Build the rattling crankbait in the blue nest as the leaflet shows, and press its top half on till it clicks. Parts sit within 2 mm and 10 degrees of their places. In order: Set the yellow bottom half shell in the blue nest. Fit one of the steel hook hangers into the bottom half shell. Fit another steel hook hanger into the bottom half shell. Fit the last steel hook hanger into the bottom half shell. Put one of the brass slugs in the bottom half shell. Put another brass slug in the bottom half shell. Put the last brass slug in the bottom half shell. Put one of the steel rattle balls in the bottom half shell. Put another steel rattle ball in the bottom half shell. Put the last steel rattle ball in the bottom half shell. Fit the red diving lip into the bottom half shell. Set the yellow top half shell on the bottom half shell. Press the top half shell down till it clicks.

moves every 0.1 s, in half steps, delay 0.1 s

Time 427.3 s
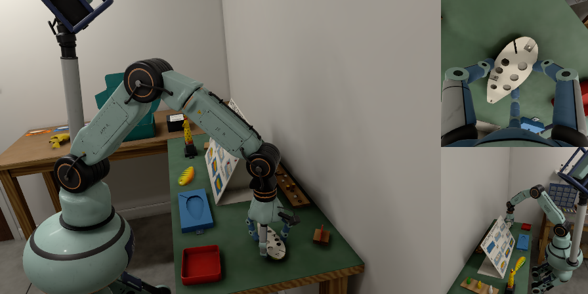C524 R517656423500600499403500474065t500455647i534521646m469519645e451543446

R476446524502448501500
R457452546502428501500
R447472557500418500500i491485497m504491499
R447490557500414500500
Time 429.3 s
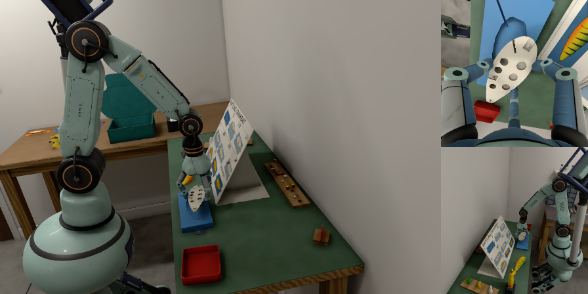C524 R467646475500600500600500509066t500453647i534520646m467517646e411517466

R496520505
hold
R500500500500500500500
hold
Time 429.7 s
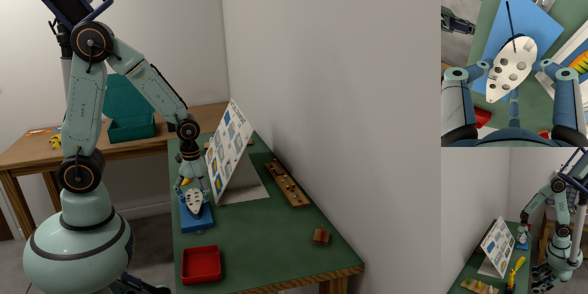C524 R465650478500600500598500519066t500453647i534520646m467517646e414518467

hold
R502506501
R501514503500498500500
R501518503500496500500
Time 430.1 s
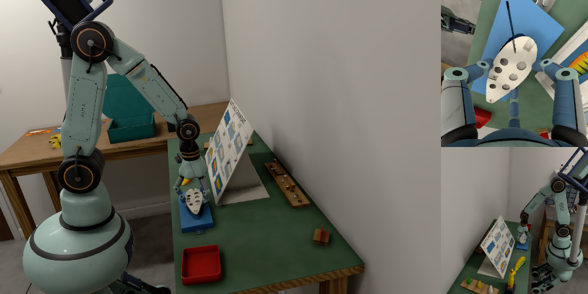C524 R465650478500600500598500519066t500453647i534520646m467517646e414518467

R501516503
R500512500
R498510499
hold
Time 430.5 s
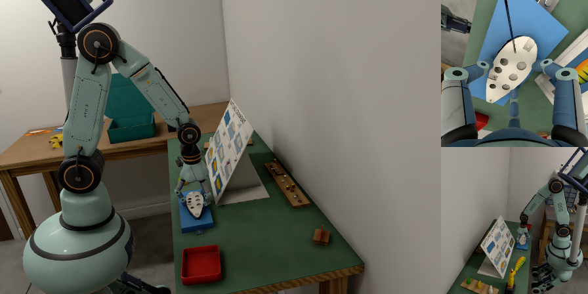C524 R465654478500600500598500521066t500453647i534520646m467517646e417519468

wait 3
Rt500509499i496494499m501496500
Rt500501500i499500500m500500501
Rt500498500i502501500m498501500
Rt500496500i504502500m496502500
R502502501t500493500i510504500m488507500
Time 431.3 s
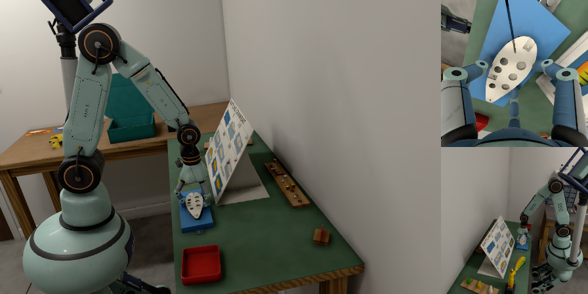C524 R465654478500600500598500521069t500451647i535521646m467518646e418520468

Ri511505500m487508500
Rt500497500i511506500m487509500
Rt500503500i508504500m490507500
Ri505504501m493505500
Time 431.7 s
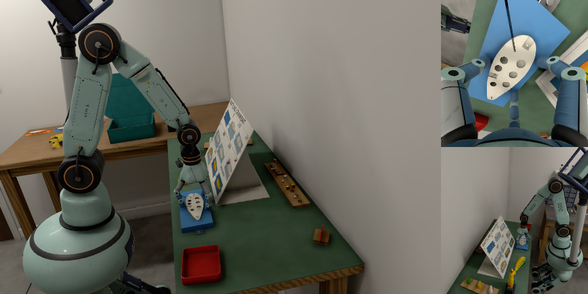C524 R465654478500600500598500521089t500445647i545525646m455526646e418520468

hold
Ri501501501m499501501
Rm504498501
R500500500i500500501m506497501
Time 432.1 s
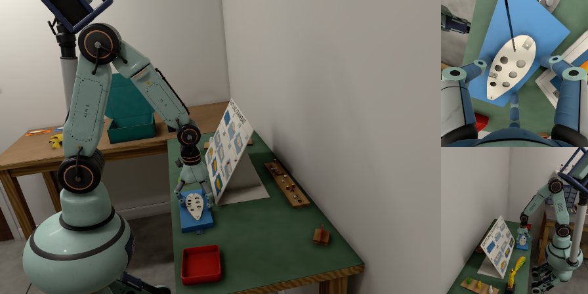C524 R465654478500600500598500521093t500449647i548527647m450529646e418520468

R500496500i499500500m507496500
R500490500i498499500m506496500
R500480500i497498500m502498500
R500476500
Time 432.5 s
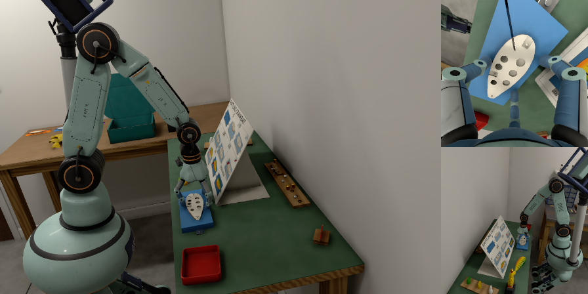C524 R465653478500600500598500521087t500449647i547527647m457525647e417519468

R500474500i498499500m499501500
R500482500
R500492500
R500498500
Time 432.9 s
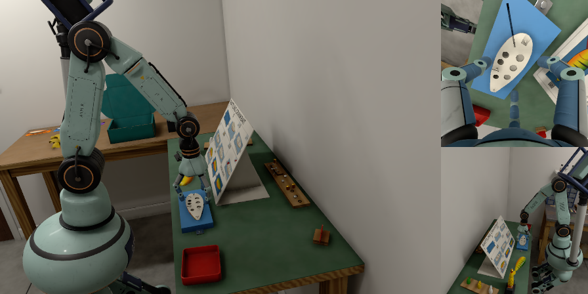C524 R465648478500600500598500521086t500449647i545526647m456525647e412518467

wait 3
Rt500499500i501501500m498501500
Rt500491502i507504502m492504502
Rt500480502i517510502m483510502
Rt500475500i523513500m477513500
Rt500478498i519511498m480511498
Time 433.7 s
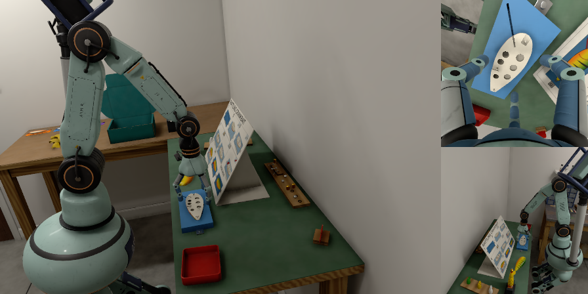C524 R465648478500600500598500521104t500440649i552530649m448530649e412518467

Rt500486498m488507498
hold
Rt500499499
Rt500501500
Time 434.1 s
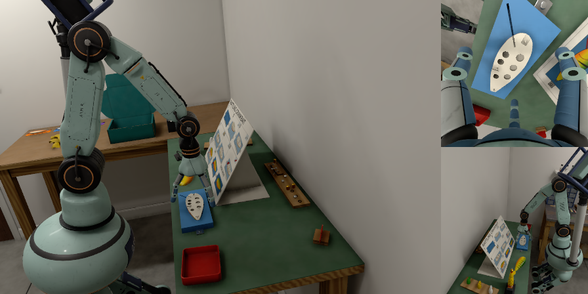C524 R465648478500600500598500521142t500417647i570541647m429541647e412518467

R501494489t500513500i490494500m511494500
R503484470t500513500
R512480450i491495499
R526484433t500507499i492495499m508495499
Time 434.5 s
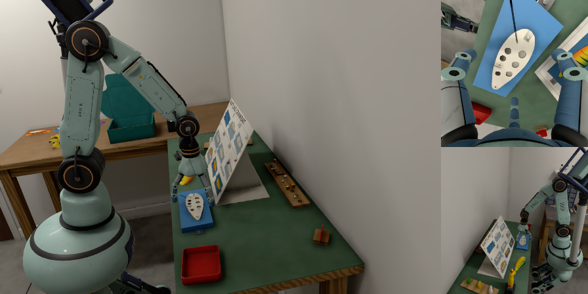C524 R465646475500600500598500521129t500427647i563536648m437536648e411517466

R539492425t500506500i491495500m509495500
R546496424t500505500i490494500m509494500
R555500433t500506500i490494500m510494500
R566502447t500507500i490494500m509494500
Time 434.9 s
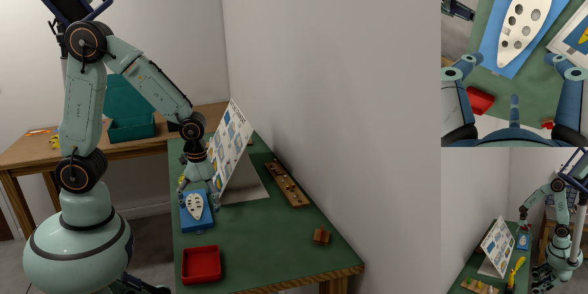C524 R473644460500600501598500521108t500435647i553530647m447531647e414518463

R577502463t500508500i490494500m510495500
R584502479t500508500i490494498m510494499
R588502494t500508500i490494494m510494496
R588502505t500508500i490494490m510494491
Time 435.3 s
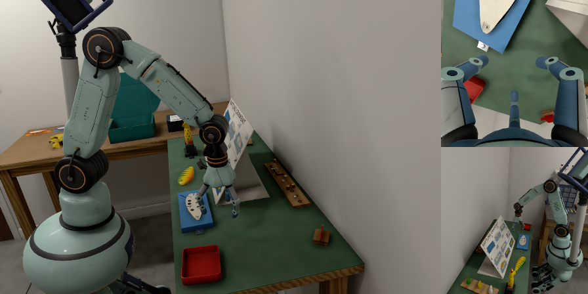C524 R489644451499600500598501521085t500444647i541523646m458524647e427523461

R586502513t500508500i489494488m512493487
R584504519t500511495i490494491m510494490
R586504520t500512491i490495495m510495494
R585502521t500512489i491495499m509495498
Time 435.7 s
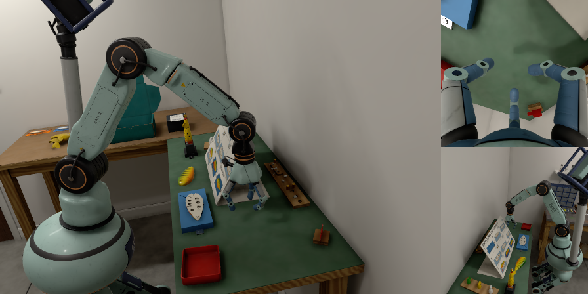C524 R509645453499600500598501521056t500455646i527516634m472516635e439531460

R584502528t500513490i489494499m511494499
R582504533t500510494i495497500m507496500
R575504543t500507497i495497500m505497500
R564504556t500505499i497498500m503498500
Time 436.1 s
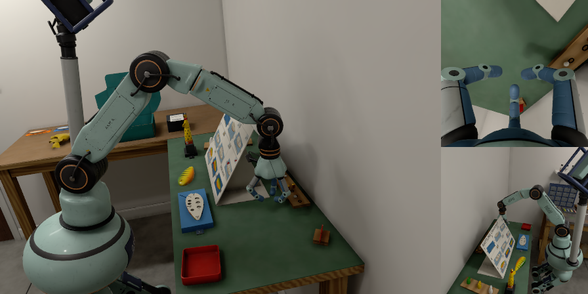C524 R527645460499600500598501521029t500471633i517510633m483510633e451542462

R552504568t500504500
R537504577t500505500
R523502583t500507500
R511502586
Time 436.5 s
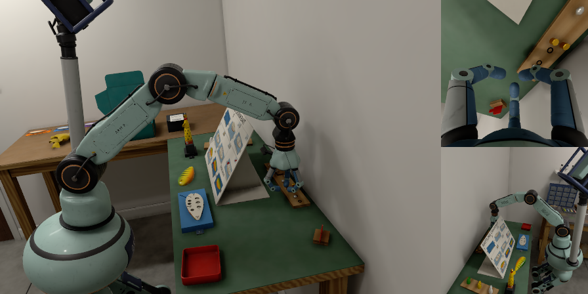C524 R539646474499600500598501521021t500477633i514508633m485508633e459551468

R501502589502498496500t500505500
R495502588502496496500t500501499i497498498m504498498
R491504586502496496500t500499500i499500500m501500500
R490504588501496494500t500501500i501500500
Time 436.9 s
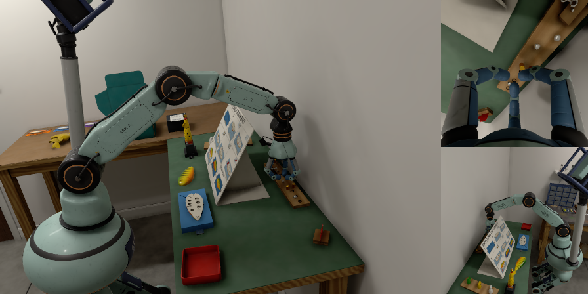C524 R540646494501600500598499522016t500483632i513508632m486508633e460554477

R490504588501496494500
R491502586501494494500m499500500
R491502586503494495500m499500500
R488502587503496495500
